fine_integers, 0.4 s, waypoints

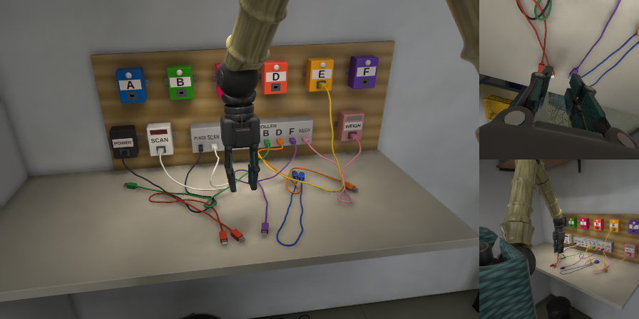R 429 -648 135, -3 13 -99, -98 -19 0, 34. Base. Camera 386 39 527, 6 -89 -44, -100 -6 -3
42855,-64836,13511,-23615,19402,1524,3382,0,0,0

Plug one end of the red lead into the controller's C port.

46620,-61794,11810,-28073,12875,1895,3382,1,0,3
